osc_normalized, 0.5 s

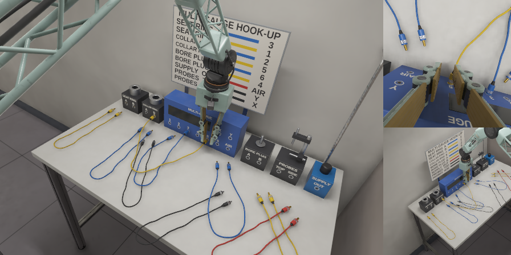R 935 -76 87, 1 0 -100, -15 99 0, 27. Base. Camera 193 -384 754, 70 37 -62, 52 -85 8

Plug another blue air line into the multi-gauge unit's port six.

[-0.221, -0.411, 0.011, -0.003, 0.006, 0.479, 0.70, 0.000, 0.000, 0.000]
